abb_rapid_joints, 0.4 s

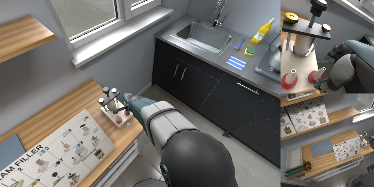R joints -93 39 99 3 16, 7 628 127, -17 3 -98, 18 98 0, 60, tips 15 9 124, 21 84 125, 4 85 125. Torso joints 706. Base. Head 72 54. Camera -37 242 787, 18 55 -81, 95 -31 0
MoveAbsJ [-92.7,39.1,99.2,3.4,16.2], vmax, fine, tool0;
g_MoveTo 60.1;
Set_thumb [14.6,9.3,123.9];
Set_index [21.2,84.2,125.4];
Set_middle [3.9,84.6,124.8];
Set_torso [705.6];
Set_base [0.0,0.0,0.0];
Set_head [71.6,54.3];

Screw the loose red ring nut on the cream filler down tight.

MoveAbsJ [-93.1,28.1,103.5,10.9,8.7], vmax, fine, tool0;
g_MoveTo 60.0;
Set_thumb [14.0,9.2,123.8];
Set_index [21.1,84.1,125.4];
Set_middle [4.0,84.8,124.8];
Set_head [71.5,54.3];
